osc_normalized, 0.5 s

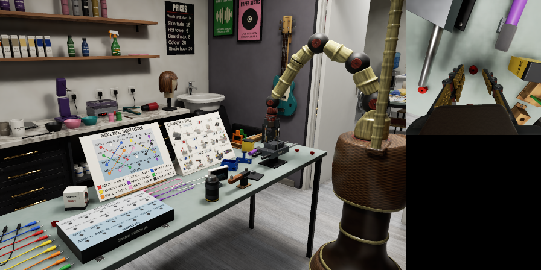R 576 77 51, -1 0 -100, 93 38 0, 46. Base. Camera -264 1743 629, 62 -74 -27, -77 -64 -1

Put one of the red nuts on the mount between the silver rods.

[0.001, -0.001, -0.120, 0.009, 0.007, 0.054, 0.30, 0.000, 0.000, 0.000]
